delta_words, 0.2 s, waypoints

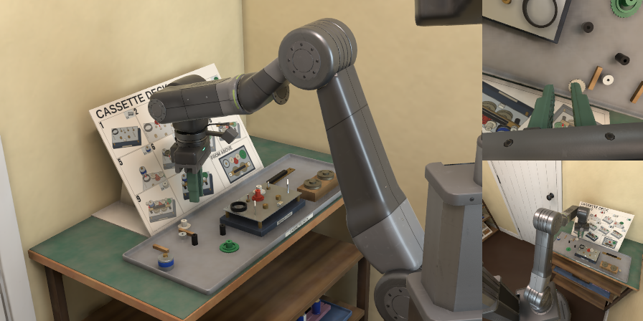R -123 654 1323, 1 100 0, -23 0 -97, 19. Base. Camera 1531, -2 40 92, 100 4 0

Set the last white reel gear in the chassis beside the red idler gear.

R left 17 down 7 near 8 cw 8 B500500500
